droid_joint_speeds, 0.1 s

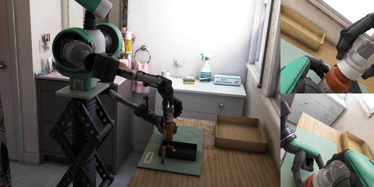R joints 86 45 -105 104 92 -37 -16, 440 -45 994, 0 0 -100, 33 94 0, 40, tips 15 21 124, 21 76 125, 3 75 126, -12 68 121, -27 71 109. L joints -8 12 -32 98 -32 -11 116, 438 -38 914, 40 -86 -32, -91 -42 -1, 45, tips 16 -17 124, 24 -76 125, 6 -76 125, -10 -42 56, -22 -42 51. Torso joints 389. Base. Camera 657 -1541 1529, -23 94 -27, 97 25 4

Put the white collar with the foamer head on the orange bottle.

[-0.04, 0.02, 0.01, -0.01, 0.00, 0.06, -0.05, 0.74, 0.000, 0.000, 0.000, 0.000, 0.000, 0.000, 0.000, 0.000, 0.000, 0.000, 0.000, 0.000, 0.000, 0.000, 0.000, 0.00, 0.00, 0.00, 0.00, 0.00, 0.00, 0.00, 0.69, 0.000, 0.000, 0.000, 0.000, 0.000, 0.000, 0.004, -0.011, 0.005, 0.000, 0.000, 0.000, 0.000, 0.000, 0.000, 0.000, 0.000, 0.000, 0.00]
